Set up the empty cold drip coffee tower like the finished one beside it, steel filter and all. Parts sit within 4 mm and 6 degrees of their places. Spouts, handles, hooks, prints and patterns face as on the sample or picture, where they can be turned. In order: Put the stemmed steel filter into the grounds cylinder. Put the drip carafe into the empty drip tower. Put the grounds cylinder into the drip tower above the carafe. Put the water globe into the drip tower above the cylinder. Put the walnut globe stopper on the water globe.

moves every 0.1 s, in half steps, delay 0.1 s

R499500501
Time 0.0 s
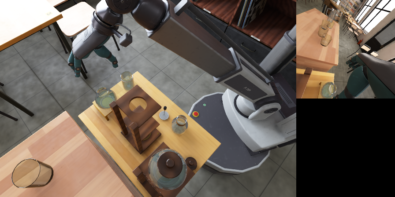C562 R459600331499600500404499472093t515490622i521603619m504605623r487605619l472601598e503568344

R499496501
R499484499e500484500
R499468499e500468500
R499456501e500456500
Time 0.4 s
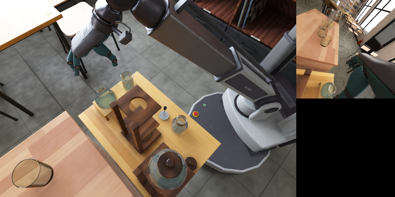C562 R459596331499600500404499472093t515490622i521603619m504605623r487605619l472601598e503564344

R499454501e499454501
R499456501e500454500
R499458501e500458500
R497460500e500458500
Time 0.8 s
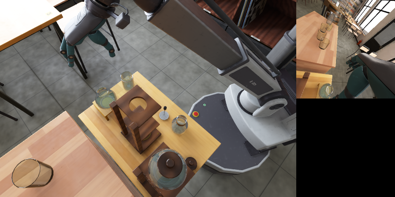C562 R459587331499600500404499472093t515490622i521603619m504605623r487605619l472601598e503556344

R499458499e500458500
R500462500e500462500
R499464501e500464500
R497472500e500470500
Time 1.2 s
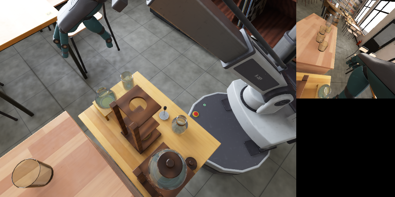C562 R459578331499600500404499472093t515490622i521603619m504605623r487605619l472601598e503547344

R497486500e500484500
hold
hold
hold
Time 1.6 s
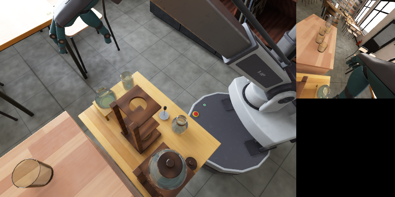C562 R458576331499600500404499472093t515490622i521603619m504605623r487605619l472601598e503543344

hold
hold
B496503500
B486509500
R504498498 B474517500
